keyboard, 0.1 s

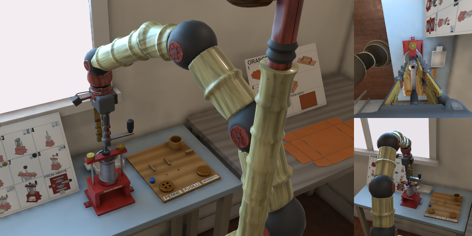R -211 849 1154, 1 100 0, -49 1 87, 24. Camera 1118, 2 55 83, 100 -3 0

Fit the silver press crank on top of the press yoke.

> f3 x24
